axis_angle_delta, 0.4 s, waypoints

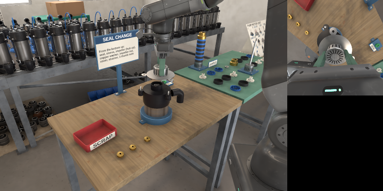R 447 -301 218, 0 1 -100, 19 -98 -1, 58. Camera 400 492 534, 13 -86 -49, -99 -15 -1

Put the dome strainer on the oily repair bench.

position: -4.5 -9.6 0.3; rotation: 0.00 0.00 -1.00 20.9; gripper: 5.2
